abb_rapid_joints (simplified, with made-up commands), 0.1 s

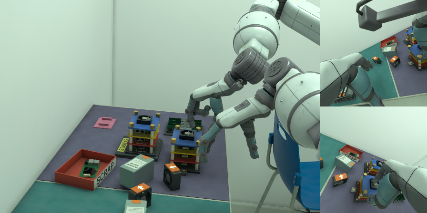R joints -22 127 50 129 62 -83 115, 661 -271 164, 4 -3 -100, 78 -62 5, 26, tips 21 26 153, 22 91 155, 9 54 88. L joints 119 29 -83 123 54 -97 90, 641 -49 179, 0 0 -100, -100 0 0, 119, tips 22 14 152, 30 -130 154, 6 -130 154. Torso joints 367. Camera 1000 915 695, -15 -92 -36, -99 15 5
T_ROB_R: MoveAbsJ [-22.5,127.1,49.9,128.7,61.9,-83.5,114.6], v10, fine, tool0;
T_ROB_R: g_MoveTo 26.4;
T_ROB_R: Set_thumb [20.7,25.6,152.7];
T_ROB_R: Set_index [21.9,90.8,154.6];
T_ROB_R: Set_middle [8.9,53.9,87.7];
T_ROB_L: MoveAbsJ [119.3,28.9,-82.7,123.1,54.1,-97.5,89.5], v10, fine, tool0;
T_ROB_L: g_MoveTo 119.0;
T_ROB_L: Set_thumb [21.5,13.6,151.9];
T_ROB_L: Set_index [29.9,-129.7,153.6];
T_ROB_L: Set_middle [5.8,-130.2,154.5];
Set_torso [367.1];

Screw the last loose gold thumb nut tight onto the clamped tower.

T_ROB_R: MoveAbsJ [-18.3,119.8,48.7,132.1,61.6,-81.9,105.7], v300, fine, tool0;
T_ROB_R: g_MoveTo 42.0;
T_ROB_R: Set_thumb [21.3,13.5,153.2];
T_ROB_R: Set_index [21.5,101.7,154.6];
T_ROB_R: Set_middle [8.9,54.2,92.2];
T_ROB_L: MoveAbsJ [119.4,28.8,-82.8,123.0,54.1,-97.6,89.6], v10, fine, tool0;
